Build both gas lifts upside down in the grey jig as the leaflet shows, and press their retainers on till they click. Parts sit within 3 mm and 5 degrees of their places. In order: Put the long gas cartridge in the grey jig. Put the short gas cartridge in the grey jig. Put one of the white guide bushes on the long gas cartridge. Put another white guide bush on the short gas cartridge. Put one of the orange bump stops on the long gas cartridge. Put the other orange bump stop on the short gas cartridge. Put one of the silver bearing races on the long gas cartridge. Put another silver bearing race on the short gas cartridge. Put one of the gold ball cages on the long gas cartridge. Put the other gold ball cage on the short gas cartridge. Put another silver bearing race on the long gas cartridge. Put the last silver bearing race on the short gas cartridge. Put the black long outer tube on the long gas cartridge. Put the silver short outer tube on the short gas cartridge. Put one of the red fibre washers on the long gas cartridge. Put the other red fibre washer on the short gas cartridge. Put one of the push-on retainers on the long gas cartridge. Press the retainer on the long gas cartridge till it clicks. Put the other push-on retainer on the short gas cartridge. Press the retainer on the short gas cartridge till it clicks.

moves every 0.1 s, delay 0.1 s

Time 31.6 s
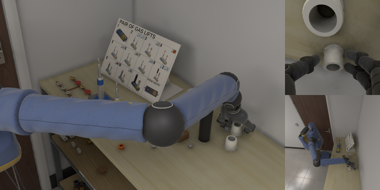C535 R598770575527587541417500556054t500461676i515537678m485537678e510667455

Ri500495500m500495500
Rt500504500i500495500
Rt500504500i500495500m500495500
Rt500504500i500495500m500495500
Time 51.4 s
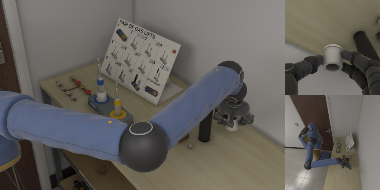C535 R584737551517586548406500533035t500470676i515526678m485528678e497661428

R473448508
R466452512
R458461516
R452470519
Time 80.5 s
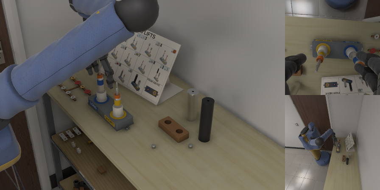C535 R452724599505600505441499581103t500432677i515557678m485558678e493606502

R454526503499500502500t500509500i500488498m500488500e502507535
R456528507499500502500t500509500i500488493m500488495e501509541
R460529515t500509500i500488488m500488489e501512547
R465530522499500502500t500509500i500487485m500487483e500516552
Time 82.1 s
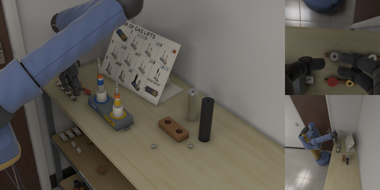C535 R416770640500600500441500581022t500475658i515520660m485520660e483632574

R499510501t500504499i500497499m500496499
R499505500500500500500t500502501i500502501m500502501
Rt500501501m500502501
hold
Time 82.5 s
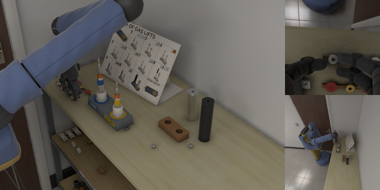C535 R416773641500600500441500581019t500478658i515520660m485520660e483634575

hold
hold
hold
R500500500
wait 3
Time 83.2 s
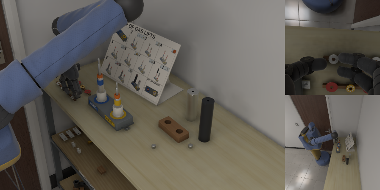C535 R416773641500600500441500581020t500478659i515520660m485521660e483634575

R499505501
R499510502
R499512501
R499508501
R498504500
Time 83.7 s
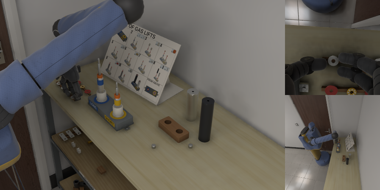C535 R416777641500600500441500581020t500478658i515520660m485521660e484637577

R498501500t500504501i500496501m500496500
Rt500505501i500495500m500495500
Ri500495500m500495500
Rt500503501i500495500m500495500
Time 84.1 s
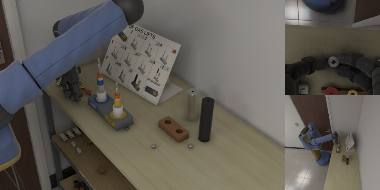C535 R416777641500600500441500581013t500482658i515517660m485517660e484637577

Rt500502501i500495500m500495500
Rt500503501i500495500m500495500
Rt500498501i500495500m500495500
Rt500498500i500494499m500494499
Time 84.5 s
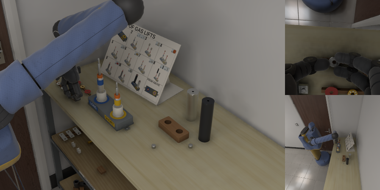C535 R416777641500600500441500581007t500483659i515512661m485512661e484637577

Rt500501500i500499499m500499499
Rt500502500
hold
hold
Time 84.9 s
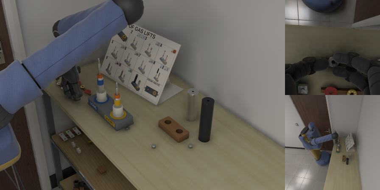C535 R416777641500600500441500581007t500482658i515512660m485511660e484637577

hold
R498499500
R498497500
R498493500i500498499m500498499
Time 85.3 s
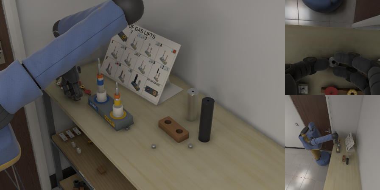C535 R416777641500600500441500581006t500483659i515512660m485512660e484637577

R499487499t500502499
R501480499e500486491
R503473498e500481487
R506462494e502475478
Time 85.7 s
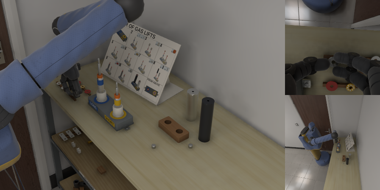C535 R417770641500600500441500581005t500483658i515511660m485511660e483631573

R509453489e504470470
R512447485e505467463
R515446483e505468459
R519447483e504470456
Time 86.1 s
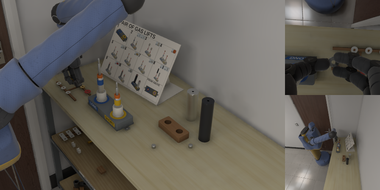C535 R422749635500600501441499581005t500483658i515511660m485511660e485618558

R522448484e503471456
R524448488e501473458
R526448491e498475461
R529450494e497478463
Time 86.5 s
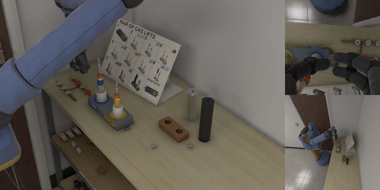C535 R433727629500600501441499581005t500483658i515511660m485511660e485606540

R531452495e496480467
R532458495e496484470
R530466494e497488475
R525484495
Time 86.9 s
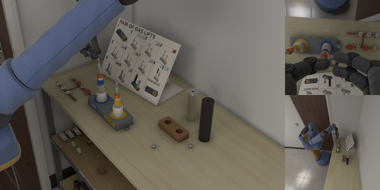C535 R446710626499600500441499581005t500483658i515511660m485511660e484599526

R519501496
R512512498
R505513499
R500508500
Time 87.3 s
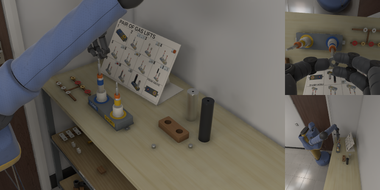C535 R452713625499600500442500581005t500483658i515511660m485511660e486601524

hold
hold
hold
R498501500
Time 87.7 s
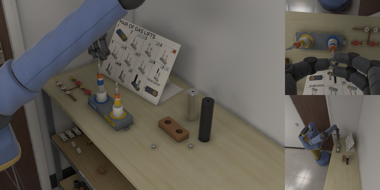C535 R452714625500600500441500581005t500483658i515511660m485511660e487601525

R498503500
R498505500
R498506500
R499508500
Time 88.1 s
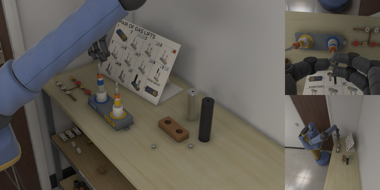C535 R452716625500600500441500581005t500483658i515511660m485511660e487602525

R499510501e503505502
R498511500
R498509500
R498505500t500499500i500502500m500502500
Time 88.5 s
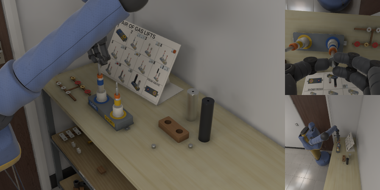C535 R452720625500600500441500581005t500483658i515511660m485511660e488604527

R499502500t500495500i500508500m500508500
Rt500492501i500512500m500512500
Rt500493500i500511500m500511500
Ri500509500m500509500
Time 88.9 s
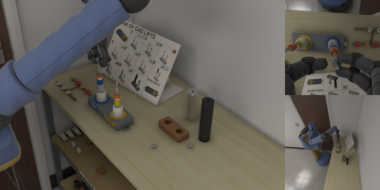C535 R452721625500600500441500581022t500477659i515521660m485521660e489605527

Ri500506500m500506500
hold
Rm500503501
Ri500502501
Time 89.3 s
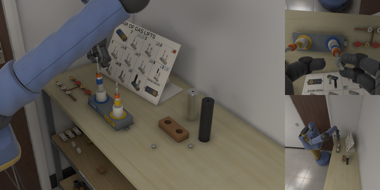C535 R452721625500600500441500581028t500475658i515525659m485525659e489605527

Ri500501501m500502501
hold
Rm500501501
Rt500496500i500505501m500506501
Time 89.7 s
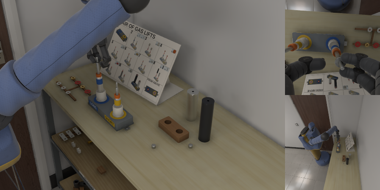C535 R452721625500600500441500581028t500475658i515525660m485525660e489605527

Ri500506501
Rm500506501
Ri500501500m500501500
Rt500499500i500498500m500498500
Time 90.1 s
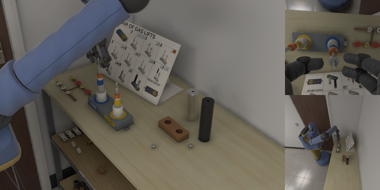C535 R452721625500600500441500581037t500471658i515530660m485531660e489605527

hold
hold
R498489500
R498479500t500504500i500495500m500496500
R496475501m500495500
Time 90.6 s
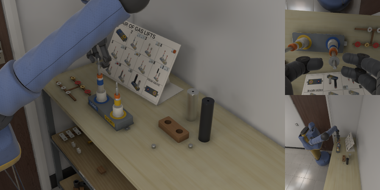C535 R452719625500600500441500581035t500470658i515528660m485528660e488603525

R492479501t500504500i500495500m500495500
R485483503t500503500i500496500m500495500e492490503
R478489505e492491508
R470503509t500503500e495499518
